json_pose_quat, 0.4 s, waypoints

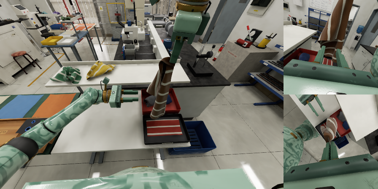R 395 -122 542, 12 0 -99, 93 -34 11, 2. L 427 9 330, 1 -100 -5, -100 -1 1, 35. Base. Head -3 48. Camera 112 -4 688, 67 -3 -74, -5 -100 0
{"right": {"position": [0.395, -0.122, 0.542], "rotation": [0.035, 0.816, 0.574, 0.050], "gripper": 0.002}, "left": {"position": [0.427, 0.009, 0.330], "rotation": [0.486, 0.518, -0.509, 0.487], "gripper": 0.035}, "base": [0.000, 0.000, 0.000], "head": [-0.051, 0.836]}

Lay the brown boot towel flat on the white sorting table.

{"right": {"position": [0.398, -0.123, 0.542], "rotation": [0.032, 0.885, 0.462, 0.052], "gripper": 0.001}, "left": {"position": [0.422, 0.008, 0.335], "rotation": [0.473, 0.531, -0.492, 0.502]}, "head": [-0.054, 0.838]}
